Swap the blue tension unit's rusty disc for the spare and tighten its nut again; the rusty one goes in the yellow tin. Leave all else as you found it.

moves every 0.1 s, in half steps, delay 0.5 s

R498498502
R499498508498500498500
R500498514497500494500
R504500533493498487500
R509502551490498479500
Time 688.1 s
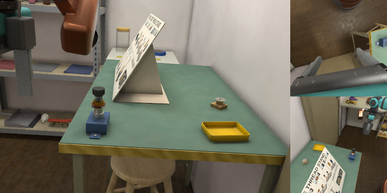C522 R455542330500600500506500600110

R513504570487498470500
R513504582488498464500
R515504586490496461500
R517504588492496459500
R517504588494494459500
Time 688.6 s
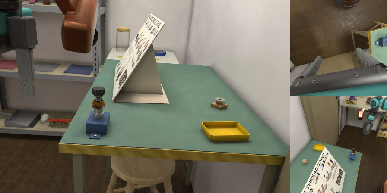C522 R455542333504600498505502600110

R516504590496494459500
R516502590500494460500
R516502590503492458500
R517502588507492458500
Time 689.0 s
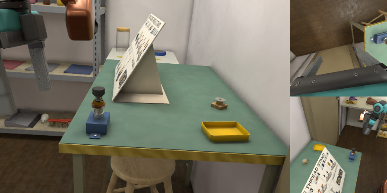C522 R458543348526596491505508600110

R514502590509490459500
R513500584510490463500
R512500578512490465500
R509498561511492473500
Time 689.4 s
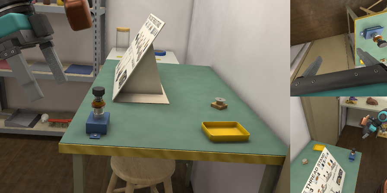C522 R462544364549587490503509599110

R505500543508494481500
R501498524
R501498512503498494500
hold
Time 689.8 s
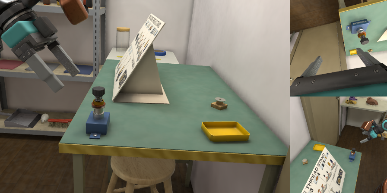C522 R465545379569573497499504600110

hold
hold
hold
hold
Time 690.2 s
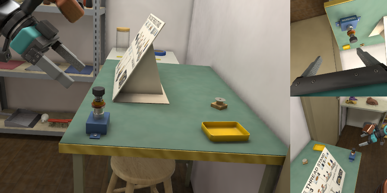C522 R466545386576565502497500600110

R496496502
hold
hold
hold
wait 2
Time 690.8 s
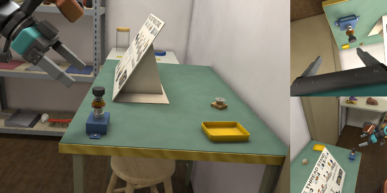C522 R466545387577564503496500600110

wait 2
R500498504508508503500
R501500506517516508493
R503502510532532516500
R507504511546546521493
R509504513554560524500
R508506515557566526494
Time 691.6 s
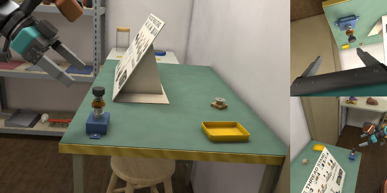C522 R466545387577564503496500600110

R508504517557570526500
R506504519557576528500
R508504519555580530494
R508504519551586530500
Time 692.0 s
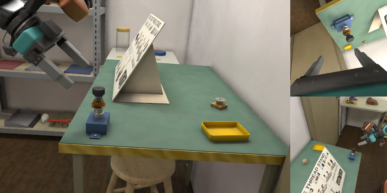C522 R467546389570571502519479596097

R508506519549590529494
R508506521545592529500
R508504519543594529494
R510504519537596528500
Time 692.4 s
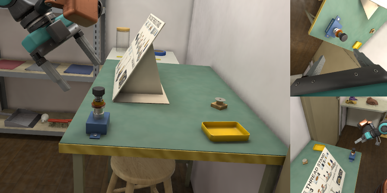C522 R469547392558582501562456565085

R508504519533598530494
R508504519529600529500
R508502519525600529494
R508502521521600528500
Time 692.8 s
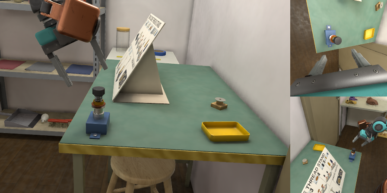C522 R470549395541591499591459507073

R508502521517598528495
R506502519513594528500
R504502515508580523500
R503500510504558517500
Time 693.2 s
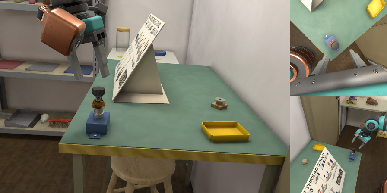C522 R472550398524597499581479445061

R501500506501534510500
hold
R498498502500504502497
R498498502502500500497
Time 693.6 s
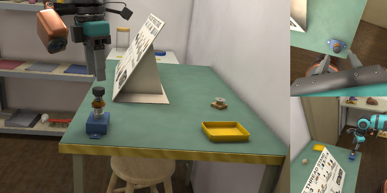C522 R474550402506600500536497407056

hold
hold
hold
hold
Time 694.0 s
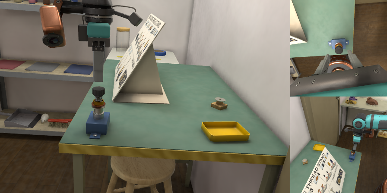C522 R474551403500600500516500401055

hold
hold
hold
R498508500500500500497
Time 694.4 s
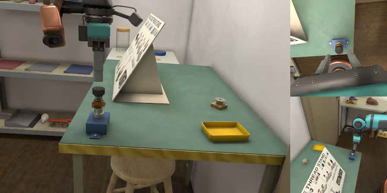C522 R474551403500600500516501401053

R498520498
R498536498500500500495
R498542498500500500492
R498540498
R498532498
R498518500
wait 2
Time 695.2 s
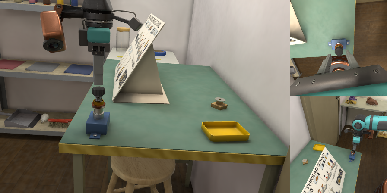C522 R474555403500600500516501401042

hold
R498498500500500500460
R498498500500500500460
R498498500500500500462
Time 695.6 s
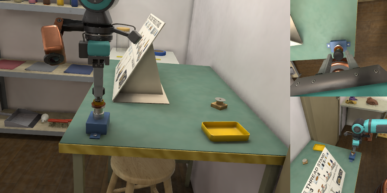C522 R474561403500600501516501401042

hold
hold
hold
R500498500500454500500
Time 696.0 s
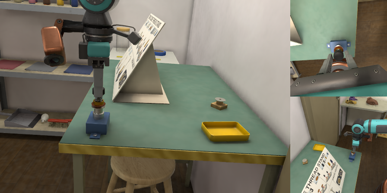C522 R474561403499600500516501401029

R500498500500408500500
R500498500500374500500
R498498500500368498500
R498498500500366498500
R498498500500366498500
R498498502500366498500
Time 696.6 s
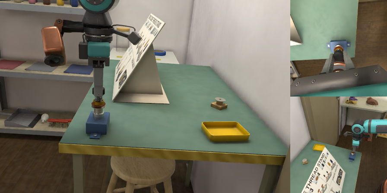C522 R474561403499600500530501405029

R498498502500366498500
R498498502500368498500
R498498502500368498500
R498498502500368498500
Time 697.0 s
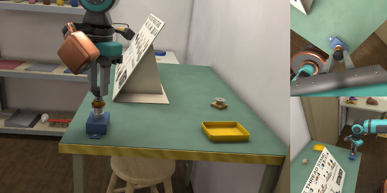C522 R474561402499600500591501458029

R498498502502366498500
R496498502502366500500
R496498500502366500500
R496498500502368500500
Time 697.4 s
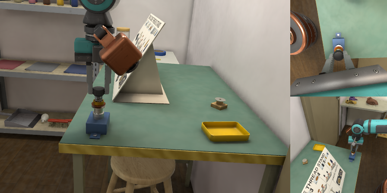C522 R475561402499600499592501539029

R496498500502368500500
R496498500502368500500
R496498500502368502500
R496498500502368502500
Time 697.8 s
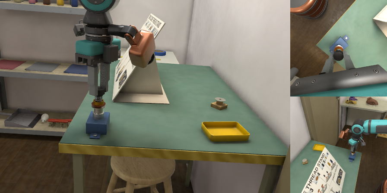C522 R475561403500600499533501595029

R496496500502366502500
R496496500500366502500
R496496500500366502500
R496496498500368502500
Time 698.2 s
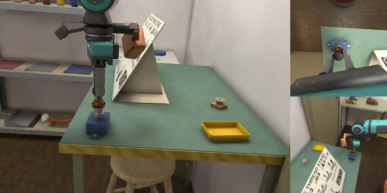C522 R475561403501600499452501588029

R496494498500368502500
R498494498498368502500
R498494498498368502500
R498492498498368502500
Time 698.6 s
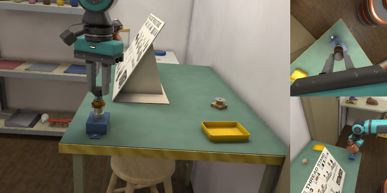C522 R475561403501600500403501523029

R498492498498374502500
R498492498498412500500
hold
hold
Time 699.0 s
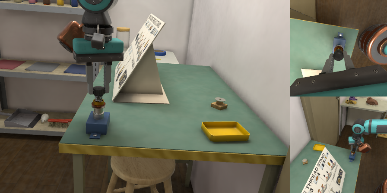C522 R474561403501600501417501444029

hold
hold
R500496500498502500512
R500498500498512500500
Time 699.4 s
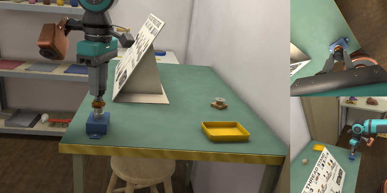C522 R474561403500600501471501404029

R500498500498550500500
R498500500498592500500
R498498500498622500500
R498498500500630500500
R498498500502632500500
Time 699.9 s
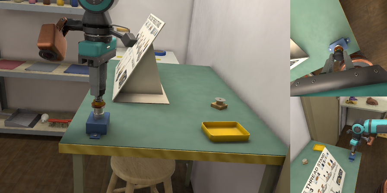C522 R474560403500600501472501404040

R498498500502632500500
R498498500500632500500
R498498502500632500500
R498498502500632500500
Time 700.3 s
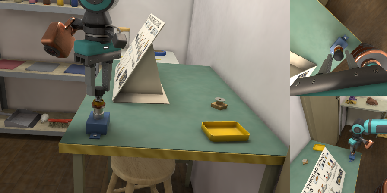C522 R475561403500600500425500433041

R498498500500632498500
R498498500500632498500
R498498500500632498500
R498496500500632500500
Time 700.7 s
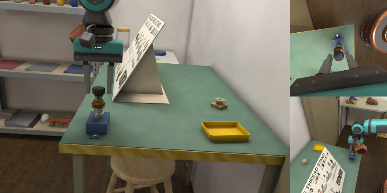C522 R475561403500600500401500510041

R498496500500632500500
R498498500500632500500
R498498500500632498500
R498498500498632500500
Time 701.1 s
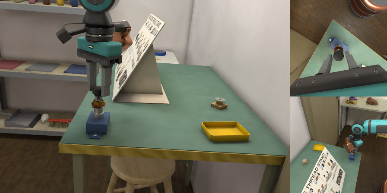C522 R475561403500600500440500580041

R498496502498632500500
R498498502500632500500
R498498500500632500500
R498498500500632500500
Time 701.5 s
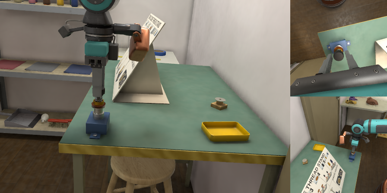C522 R475561403500600500519500598041

R498498500500632500500
R498498502498632500500
R498498500500632500500
R498498500500632500500
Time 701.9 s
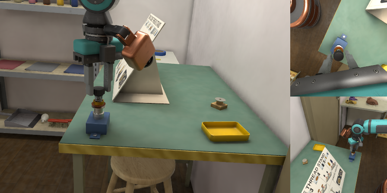C522 R475561403500600500585500552041

R498498500500632500500
R498496500500632502500
R500496502500624502500
R500498500500588500500
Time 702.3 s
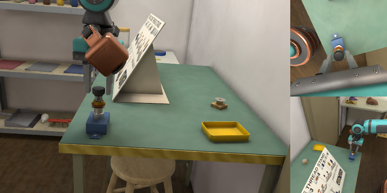C522 R474561403500600500596500472041

R498498500500538500460
R498498500500468500500
R498498500500412500500
R498498500500378500500
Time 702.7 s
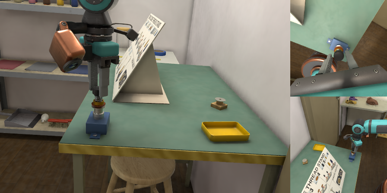C522 R474561403500600500544500410041

R498498500500366500500
R498498502500366500500
R498498502500366500500
R498498502500368500500
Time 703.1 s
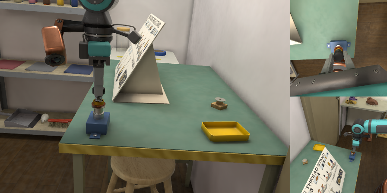C522 R474561403500600500531500405030

R498498502500368502500
R498498502500368502500
R498498502500366502500
R498498502500366502500
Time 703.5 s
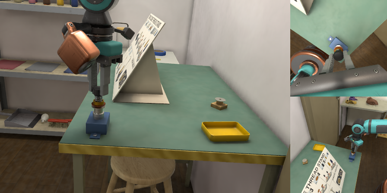C522 R475561403500600500586500449029

R498498502500366500500
R498498502498368500500
R498498502498368500500
R498498500498368500500
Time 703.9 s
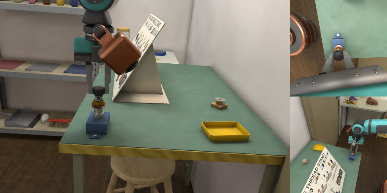C522 R475561403500600500592500539029

R498498500498366500500
R498498500498366500500
R498498500498366500500
R498498500498368500500
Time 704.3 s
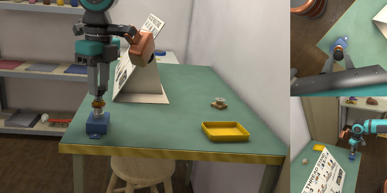C522 R475560403500600500533500594029

R498496500498368500500
R498496500498368498500
R498496500498368498500
R498494500498366498500
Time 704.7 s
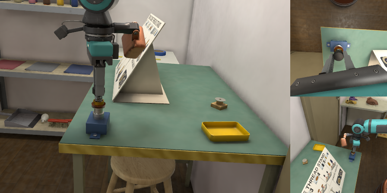C522 R475560403500600501452499588029

R498494500500366498500
R498494500500366498500
R498494500500368498500
R498492500500368498500
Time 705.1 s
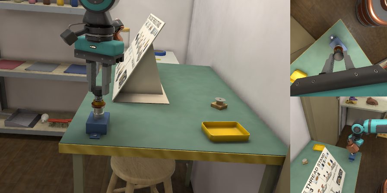C522 R475560403499600501403499523029

R498492500502376498500
R498492500502414498500
R498492500502458498500
hold
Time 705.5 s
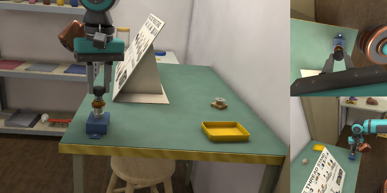C522 R474560403499600500418499443029

hold
hold
R498496500502502498512
R498498500502510498500
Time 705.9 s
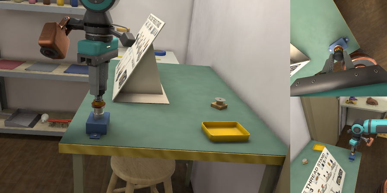C522 R474560403499600499471499404029

R498498502502550498500
R500500502502592500500
R500500502500622500500
R498498500500630500500
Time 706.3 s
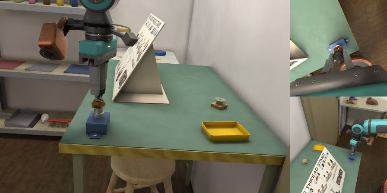C522 R474560403499600499473499404029

R498498500500632500500
R498498500502632498500
R498498500500632498500
R498498500500632498500
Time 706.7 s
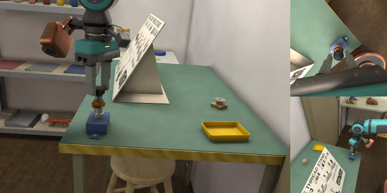C522 R475560403500600500433500426041

R498498500500632500500
R498498500500632500500
R498498500500632500500
R498498500500632498500
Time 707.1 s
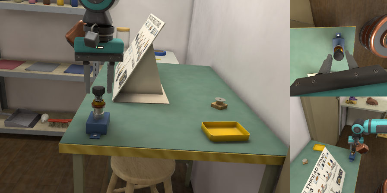C522 R475560403500600500400500500041

R498498500500632498500
R498498500500632498500
R498496502500632500500
R498496502500632500500
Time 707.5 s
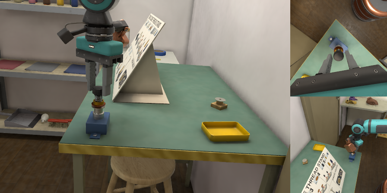C522 R475560403499600500432500574041

R498498500500632500500
R498498500498632500500
R498498500498632500500
R498498502498632500500
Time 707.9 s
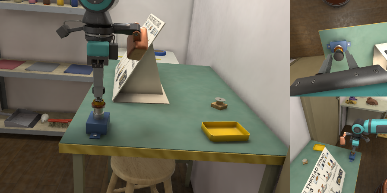C522 R475560403500600500509500600041

R498498500500632500500
R498498500500632500500
R498498500500632500500
R498498500500632500500
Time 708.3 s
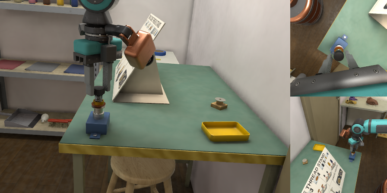C522 R474560403500600500579500561041

R498496500500632500500
R500496500500632500500
R500498502500632500500
R498498502500624502500
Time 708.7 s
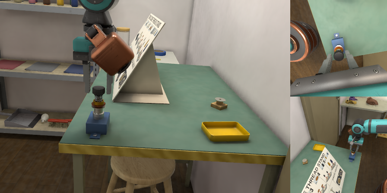C522 R474560403500600500598500482041

R498498500500588502500
R498498500500538500460
R498498500500468500500
R498498500500412500500
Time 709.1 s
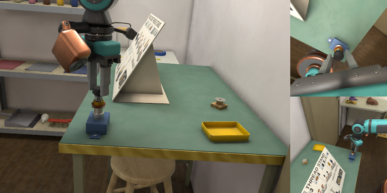C522 R475560403500600500553500415041

R498496500500378500500
R498496500500368500500
R498496500500366500500
R498496500500366500500
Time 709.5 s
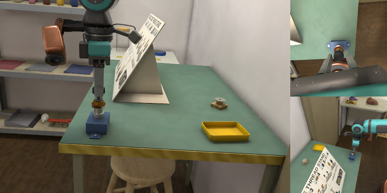C522 R475560403500600500524500403030

R498496500500366500500
R498496500500368500500
R498496500500368500500
R498496500500368500500
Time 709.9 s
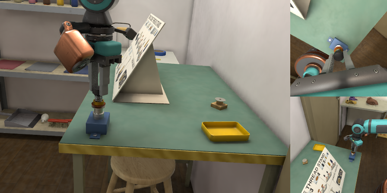C522 R475560403500600500586500448030

R498496500500366500500
R498496500500366500500
R498496500500366500500
R498496500500368500500
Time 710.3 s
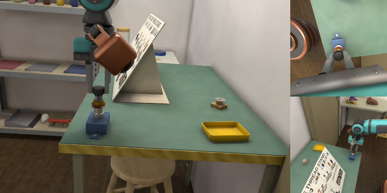C522 R475560403500600500596500529030

R498496500500368500500
R498496500500368500500
R498496500500366500500
R498496500500366500500
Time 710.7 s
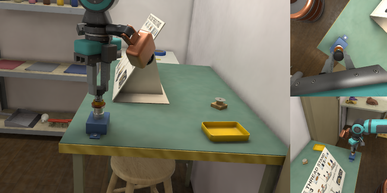C522 R475560403500600500542500591030

R498496500500368500500
R498496502500368500500
R498496502500368500500
R498494502500366500500
